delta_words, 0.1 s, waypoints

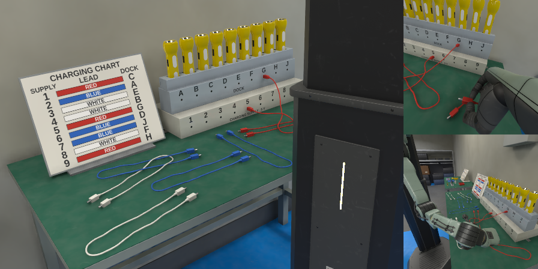R 491 528 1503, -35 91 -23, -54 0 84, 1, tips 22 40 128, 25 67 131, 8 54 76, -14 52 68. Base. Camera 599, -3 40 92, 100 7 0

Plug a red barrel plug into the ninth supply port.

R left 20 away 20 cw 26 close 1t503519490i504482488m500499500r500499500 B500500501
